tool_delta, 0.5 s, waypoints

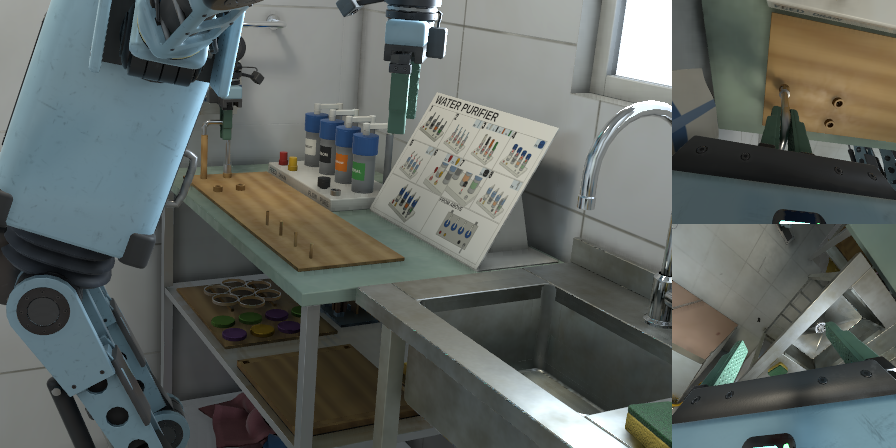R 96 190 1141, -1 100 0, 19 0 98, 110. L -240 427 2151, 1 100 0, 37 0 -93, 11. Base. Camera 543, 2 28 96, 100 -6 0

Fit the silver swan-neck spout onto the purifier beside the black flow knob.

L512519448500500500489 B500500500
